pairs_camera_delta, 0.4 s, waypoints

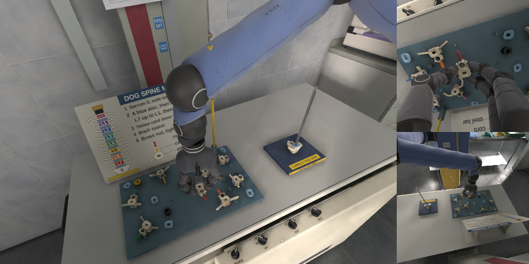R 7 172 627, 10 74 67, -99 11 3, 18, tips 0 -21 177, 15 22 178, -15 17 177. Base. Camera 616, -9 -74 -67

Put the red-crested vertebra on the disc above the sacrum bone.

position x=+30 y=-69 z=-35 rotation rx=-2.4 ry=-19.8 rz=-17.8 grip=-14 thumb thumb_x=+0 thumb_y=+6 thumb_z=-2 index index_x=+0 index_y=-8 index_z=-2 middle middle_x=+0 middle_y=-2 middle_z=-1 | base forward=+0 left=+0 turn_left=+0.0
